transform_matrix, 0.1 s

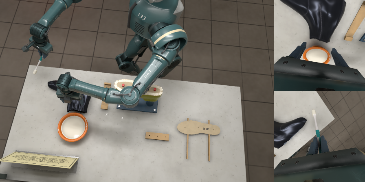R 630 -85 173, 21 -2 -98, 55 -83 14, 11. L 571 215 131, 6 8 -100, -87 50 -1, 85. Base. Camera 474 710 1346, -18 -32 -93, -91 41 4
right matrix: 0.812 0.547 0.206 0.630 0.563 -0.826 -0.024 -0.085 0.157 0.135 -0.978 0.173; gripper: 0.011
left matrix: -0.497 -0.866 0.055 0.571 -0.863 0.500 0.075 0.215 -0.093 -0.010 -0.996 0.131; gripper: 0.085
base: 0.000 0.000 0.000

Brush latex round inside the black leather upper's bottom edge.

right matrix: 0.812 0.546 0.206 0.630 0.563 -0.826 -0.027 -0.085 0.156 0.138 -0.978 0.173; gripper: 0.000
left matrix: -0.497 -0.866 0.056 0.571 -0.863 0.500 0.073 0.216 -0.091 -0.013 -0.996 0.131
base: 0.000 0.000 -0.004
